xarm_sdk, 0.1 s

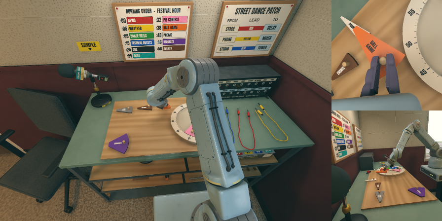R 666 116 113, 53 -33 -78, -54 -84 -1, 12. Camera 21 177 701, 71 -7 -71, -9 -100 0
arm.set_servo_cartesian([666.0, 115.8, 113.5, -179.4, -38.8, -32.7])
arm.set_gripper_position(139)

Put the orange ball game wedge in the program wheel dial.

arm.set_servo_cartesian([631.3, 95.7, 111.5, -179.8, -38.4, -49.0])
arm.set_gripper_position(4)
